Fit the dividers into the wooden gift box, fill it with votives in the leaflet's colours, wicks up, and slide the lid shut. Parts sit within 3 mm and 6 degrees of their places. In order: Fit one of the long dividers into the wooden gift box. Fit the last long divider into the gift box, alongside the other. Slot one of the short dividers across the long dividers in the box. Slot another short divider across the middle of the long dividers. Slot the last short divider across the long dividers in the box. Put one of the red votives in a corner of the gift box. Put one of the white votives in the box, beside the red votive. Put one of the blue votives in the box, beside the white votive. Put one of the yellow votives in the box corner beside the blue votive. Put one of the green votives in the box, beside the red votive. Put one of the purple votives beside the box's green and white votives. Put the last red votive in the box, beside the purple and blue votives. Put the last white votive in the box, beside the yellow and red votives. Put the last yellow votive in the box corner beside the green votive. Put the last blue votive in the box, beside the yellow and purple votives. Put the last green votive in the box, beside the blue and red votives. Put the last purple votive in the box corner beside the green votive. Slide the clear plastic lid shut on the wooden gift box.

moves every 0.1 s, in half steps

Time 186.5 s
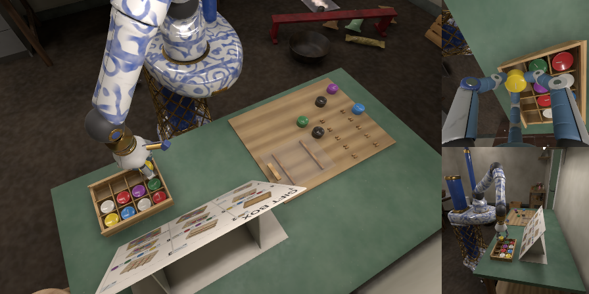C558 R445667335505599514462515409032t500476645i522512645m480512645e478543365

R498528501
R500522500
R500514500
hold
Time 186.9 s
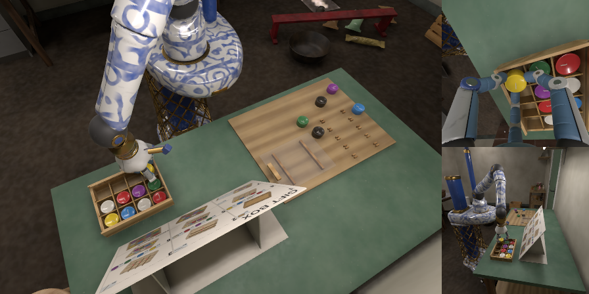C558 R445672335505599514462515409032t500476645i522512645m480512645e477546363

R500502500
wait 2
Rt500512495i484491493m515491493
Rt500504499i494497498m505497498
Rt500499500i501500500m499500500
Rt500499500i501501500m499501500
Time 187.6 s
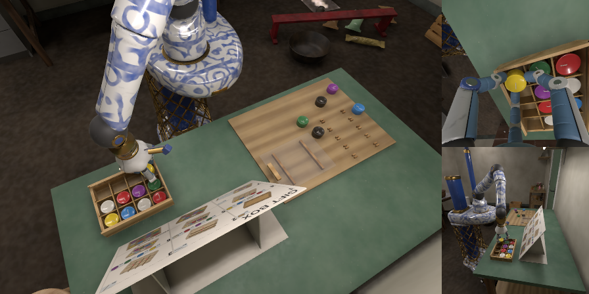C558 R445672335505599514462515409034t500475646i523512646m479512646e477546363

Rt500498500i501501500m499501500
Ri501501500m499501500
hold
hold
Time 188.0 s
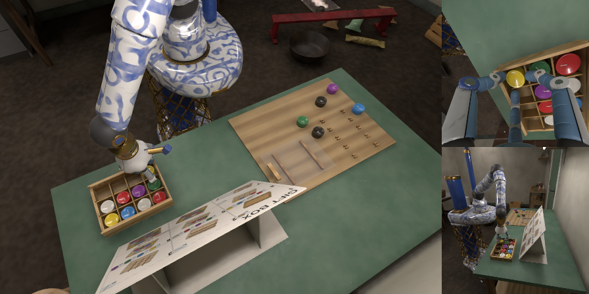C558 R445672335505599514462515409038t500473646i525513646m477513646e477546363

R500498500
R500488500i500499500
R503474503t500499500i500500499m498501500
R523468508498500501500t500498500i501501500
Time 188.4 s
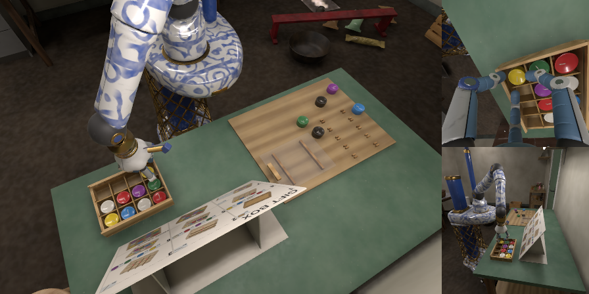C558 R445669335505599514462515409038t500473646i525513646m477513646e477544364

R548472516t500497501m497502501e537470529
R575478525498500501500i501502501
R595484530i501501501
R605490533
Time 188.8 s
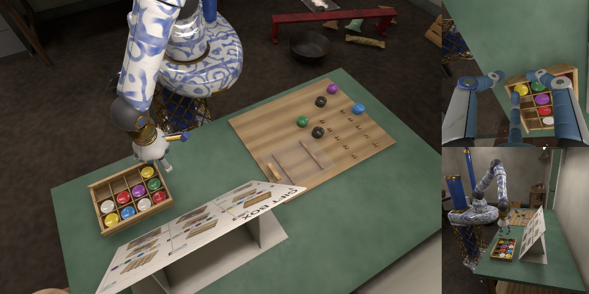C558 R459664340504599512462513408043t500470647i526515646m474515647e486537372

R607492535498500501500
R607494535
R607494535498500499500
R607496533
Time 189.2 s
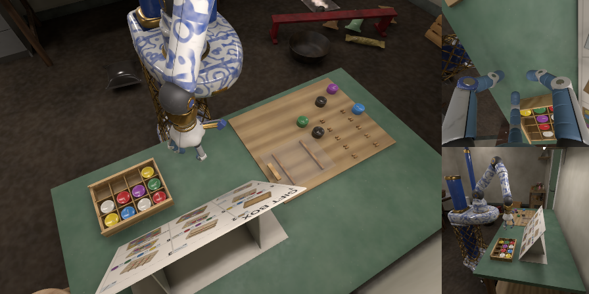C558 R482663348504599510462511408044t500470647i526515646m474515647e497532382

R605496535
R605496535498500501500e552492546
R607496535e553496548
R607498535
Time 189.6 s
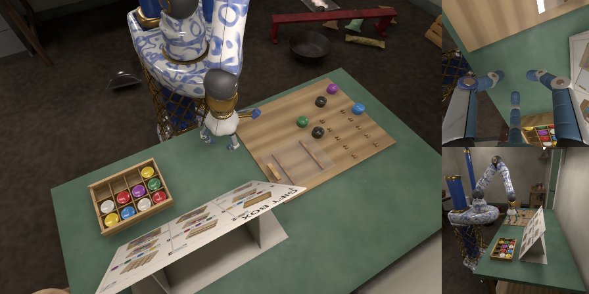C558 R505662356503600509462510408044t500470647i526515646m474515647e508530392

R607498533498500499500
R605498533
R605498535498500499500
R607498535498500501500
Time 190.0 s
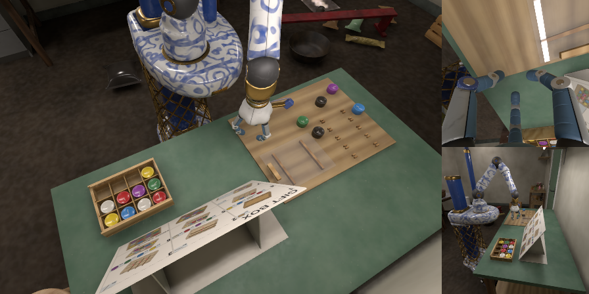C558 R528662364503600508461508408044t500470647i526515646m474515647e517530402

R607498535498500501500
R605498535
R605498535498500499500
R607498535e544526546
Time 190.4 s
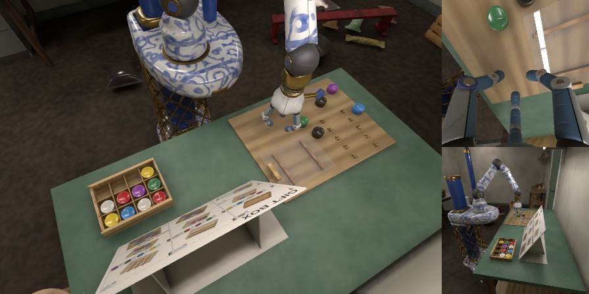C558 R550661372502600506461506408044t500470647i526515646m474515647e526534412

R607500535498500499500
R607500533496500499500
R605498533
R605498533498500499500
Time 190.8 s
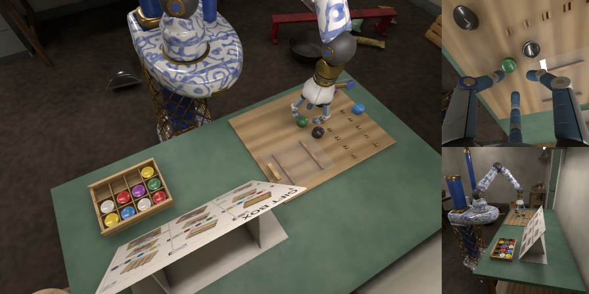C558 R573661379501600504461504408044t500470647i526515646m474515647e535541421

R607500533498500499500
R607502535498500499500
R607502535498500499500
R605502535498500499500
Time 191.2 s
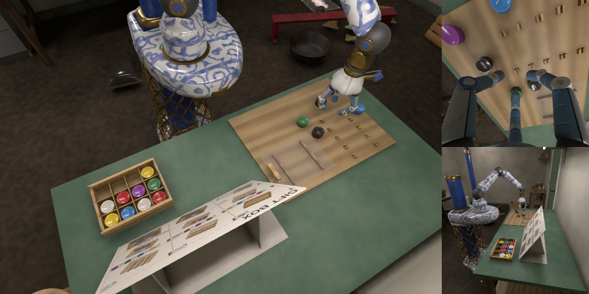C558 R596662387500600503461503408044t500470647i526515646m474515647e543552427

R605502533498500499500
R598504531498500499500
R589506527498500499500
R572506521498498499500
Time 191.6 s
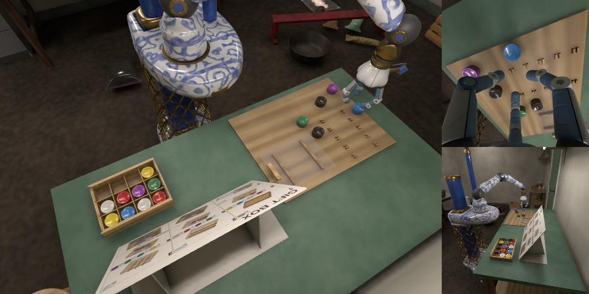C558 R617663395500600501461501408044t500470647i526515646m474515647e551566428

R554508516498498499500
R532508510
R516506504
R506502500
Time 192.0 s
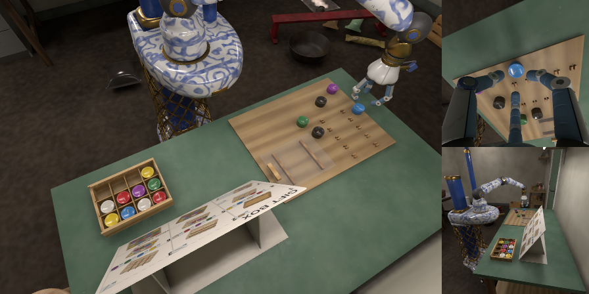C558 R625664397500600500461500408044t500470647i526515646m474515647e554575427

hold
hold
hold
hold
R497520497t500497500i502501500m498501500
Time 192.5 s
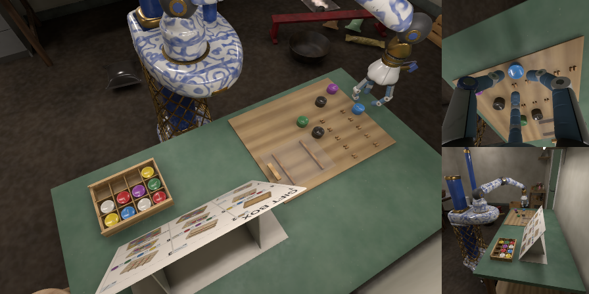C558 R625665397500600500461500408044t500470647i526515646m474515647e554575427

R495540495i503502500m497502500
R497550497t500497500
R500548500e507532502
R500536500
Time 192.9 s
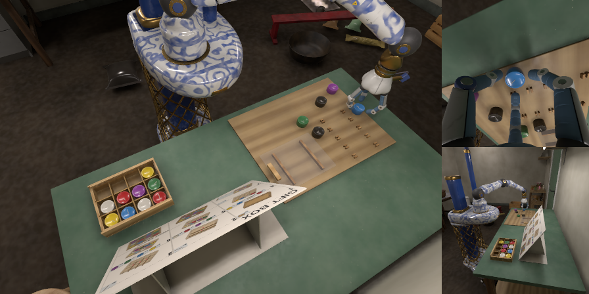C558 R624675397500600500461500408051t500467647i529517647m471517647e555580426

R500522500
hold
R500502500
hold
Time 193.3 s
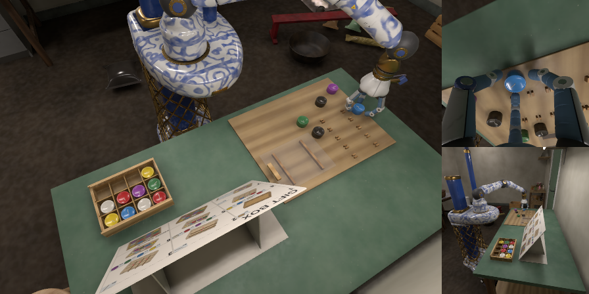C558 R625677397500600500461500408051t500467647i529517647m471517647e555582426

R498500501498500501500
hold
hold
Rt500503500i498499500m503498500
Rt500506500i496498500m505497500
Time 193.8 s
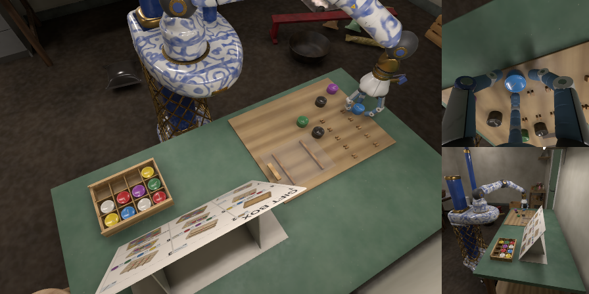C558 R624677397500600500461500408050t500467647i529517647m471517647e555582427

hold
Rt500506500i496498500m505497500
Ri496497500m504498500
Ri496497500
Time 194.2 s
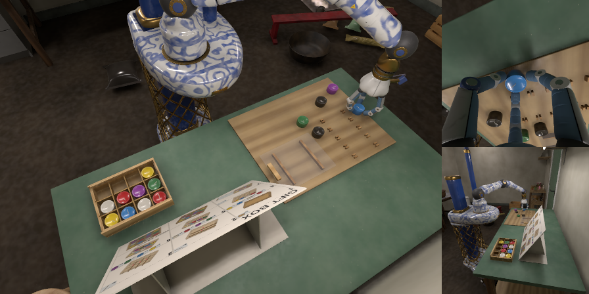C558 R624677397500600499461500408038t500474647i525514647m477513647e555582427

R500498500t500506498i494496498m507496497
R500486500t500509496i489494495m512493494
R498472499m511493495
R482462495500502500500t500507498i492496497m509495497
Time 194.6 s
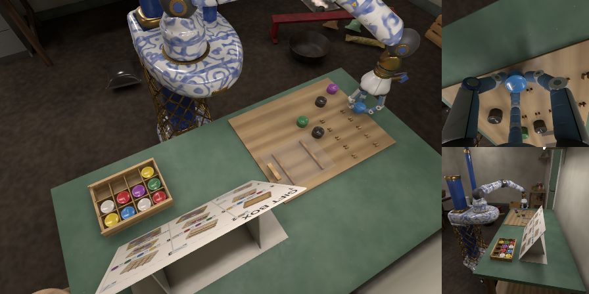C558 R624674397500600499461499408033t500476646i523513646m479512646e555580427

R463456487t500505499i494497498m507496498
R435462476502502499500t500506498i493496497m508495497
R410472469t500507497i492495497m509495496
R395480465501502502500
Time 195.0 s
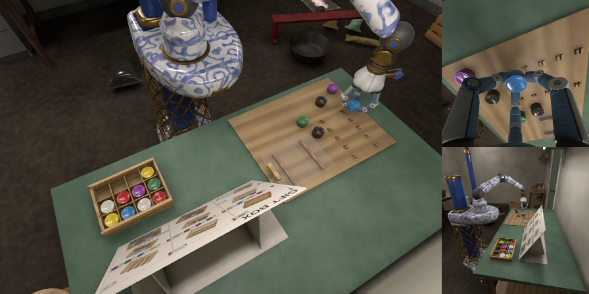C558 R612667392501600500460501408034t500476646i523513646m479512646e550564429

R393484465501504502500
R393488465t500506498i493496497m508496497e466438497
R392490463501502502500t500507498i492495497m509495497
R392492463499504502500
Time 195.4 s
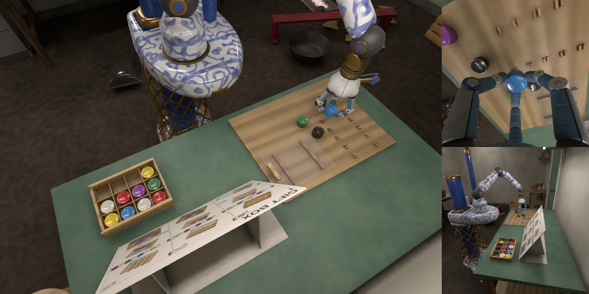C558 R589664384501600500458501409034t500476646i523513646m479512646e542549427

R390494464
R393496465501502502500
R392496463501502502500t500505498i493497498m507496497
R392496463t500504498i495497498m506497497
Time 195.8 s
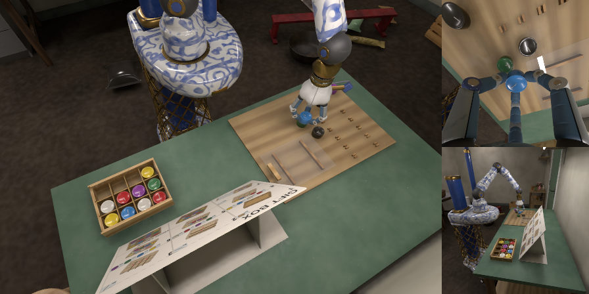C558 R566663376501600500457500410034t500476646i523513646m479512647e533539421

R395496465501504502500i495498498m505497498
R395498465i496498498m504497498
R392498463501502502500t500505498i493496497m507496497
R392498463501502502500t500508497i489494496m510494496
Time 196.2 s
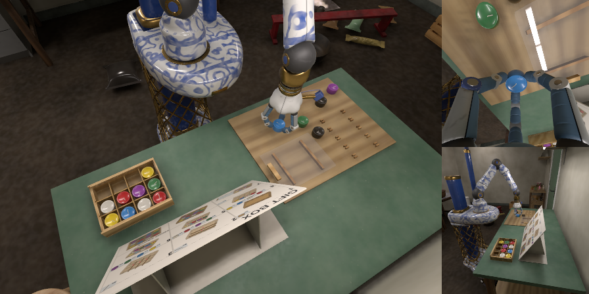C558 R543662368501600500455500411034t500476646i523513646m479513646e524533412

R393498465501504502500t500510496i487493495m513493494e463486463
R393498465t500509497i489494496m511493495
R393500465501502502500t500510496i488493495m513493494
R392500463501504502500
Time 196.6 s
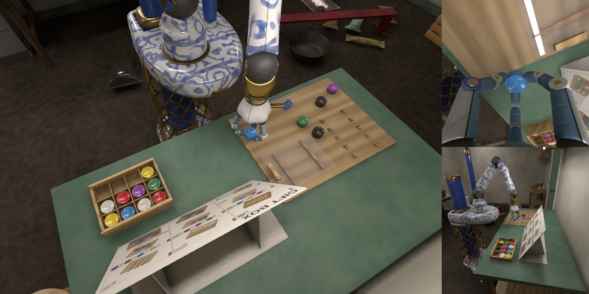C558 R520662360501600500453500412033t500476646i522513646m479512646e515529402

R394500463
R395500465t500508497i490494496m510494496
R393498465501502502500t500506498i492495497m508495497
R393498465501504502500m509495497
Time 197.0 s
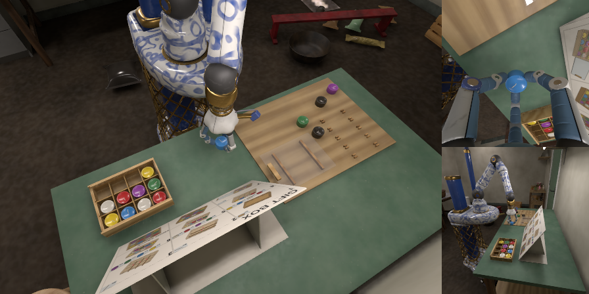C558 R498662352501600500452500412033t500476646i523513646m479512646e504528392

R393500465m508495497
R395502465498502501500i492496497
R395502465498502501500
R393502465501504502500
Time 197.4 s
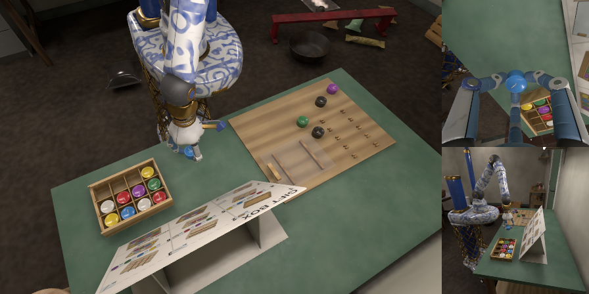C558 R475662344501600500450500413033t500476646i523513646m479512646e492529383

R393502465t500506498i493496498m508496497e458520460
R393502465e456522460
R395504465498502501500t500505498i494496498m508497497
R402506467498504501500m507496497
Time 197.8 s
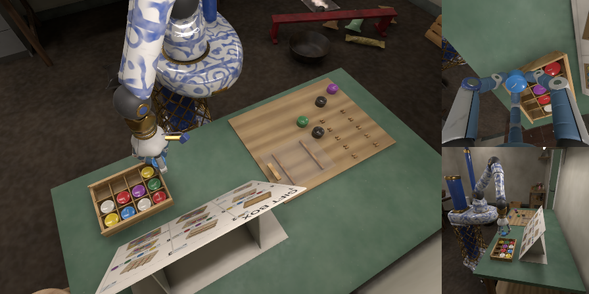C558 R453663336501600500449501414034t500476646i523513646m479513646e482534374

R411506471499504502500
R430508478i493496497
R448510483501502502500
R468510490500502500500
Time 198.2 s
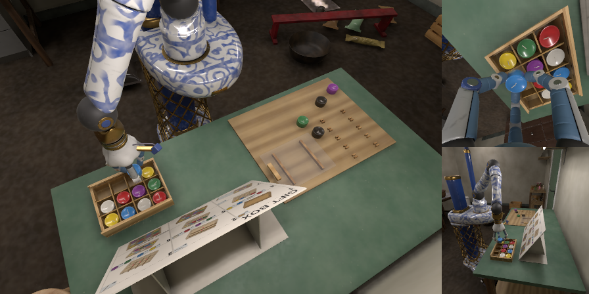C558 R437665331500600500447500415034t500476646i523513646m479512646e473539368

R484508494
R493504498t500506498i492496497m508496497
hold
hold
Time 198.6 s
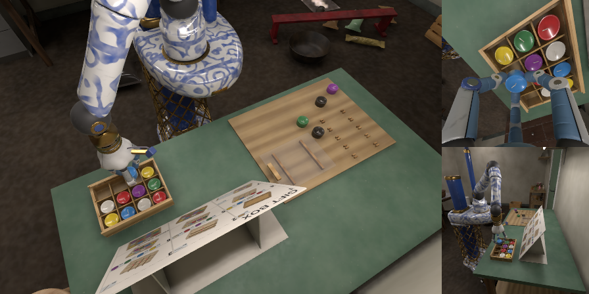C558 R435666330500600500446500416034t500476646i523513646m479512646e472541367

hold
R501506502498500501500
R501514504497500503500
R501520504
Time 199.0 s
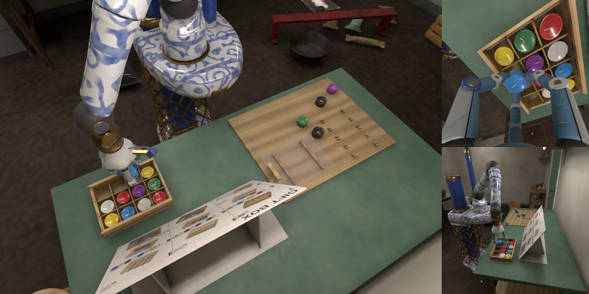C558 R435668330499600498446498416034t500476646i523513646m479512646e471541367

R501522502
R500520500
R500512500
R500504500
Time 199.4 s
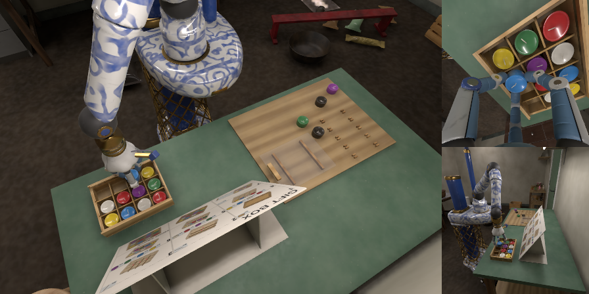C558 R435672330499600499446498416034t500476646i523513646m479512646e470543365

hold
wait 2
R500500500t500503499i496498499m504498499
Rt500501500i499500500m501500500
Rt500499500i501500500m499500500
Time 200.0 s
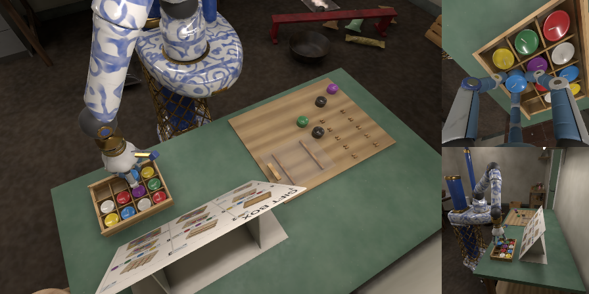C558 R435672330499600498446498416035t500475646i524513646m478513647e470543365

Rt500498500i501501500m499501500
Rt500497500i502501500m498501500
Rt500497500i502501500m498501500
Rt500497500i502501500m497502500
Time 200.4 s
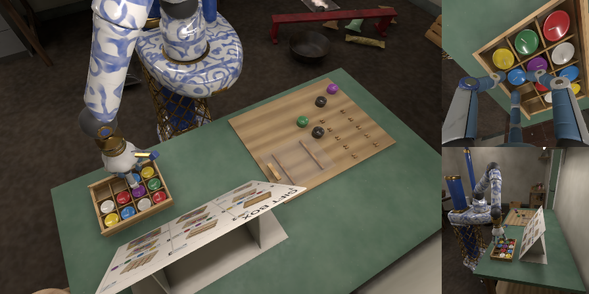C558 R435672330499600498446498416041t500472646i526515646m476514647e470543365

hold
Rt500498500i500500499
Rt500498500i499500500
R500496500t500497500
R500488500
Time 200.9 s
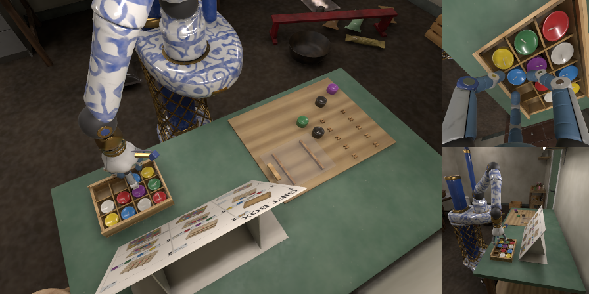C558 R435671330499600498446498416043t500470646i526515646m474515647e470543365

R503478503501498496500
R510472506501492489500i501500500
R524474510502486485500t500501500m499500500
R542482517503480481500
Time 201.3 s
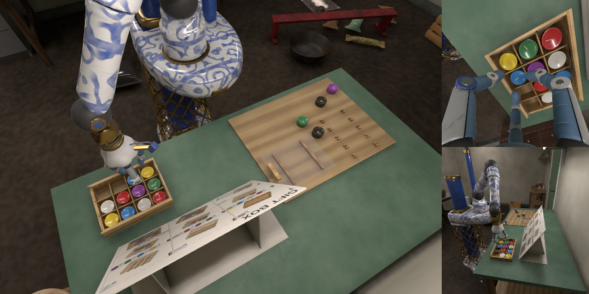C558 R439666332507600500453503412044t500469646i526515646m474515647e469539368

R552492523504478476500
R552498523506476476500
R545502519506476476500
R535504515503476474500
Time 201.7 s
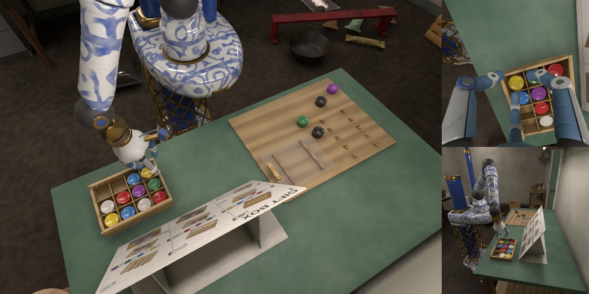C558 R450665337524597506470513405044t500470646i526515646m474515647e465538370

R524504510502480479500e479514491
R512504505502488485500e489514489
R507502502502492491500e492510492
hold
